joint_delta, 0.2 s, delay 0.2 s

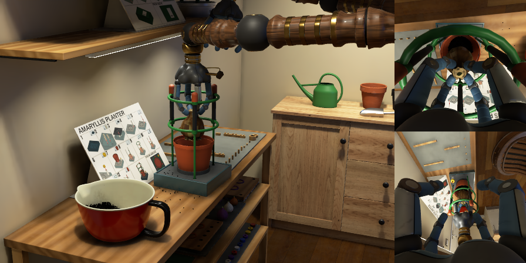R joints 47 92 -76 74 99 -94 -95, 816 -324 496, 5 25 -97, -57 80 18, 109, tips 0 -65 179, 64 0 179, 0 64 179, -64 0 179. L joints 0 85 -93 47 88 -84 -2, 840 -80 285, 0 0 -100, -64 77 1, 34, tips 0 25 178, 27 1 179, 0 -28 178, -24 1 178. Torso joints 497. Base. Camera 117 1671 775, 36 -89 -29, -93 -37 0

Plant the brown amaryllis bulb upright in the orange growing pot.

R500500500500500500500501t500501500i500500500m500500500r500500500 L471464508433495501462485t501484491i471500484m501525486r523501487
